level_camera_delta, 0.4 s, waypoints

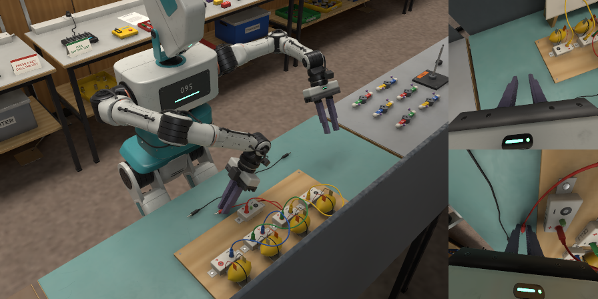R -25 1017 949, -45 86 -25, 48 -1 -88, 17. L 373 882 1207, 27 83 -50, -88 0 -47, 30. Base. Camera 1035, -1 63 78, 100 2 0

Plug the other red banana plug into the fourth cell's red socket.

R500500500500500500483 B500500500
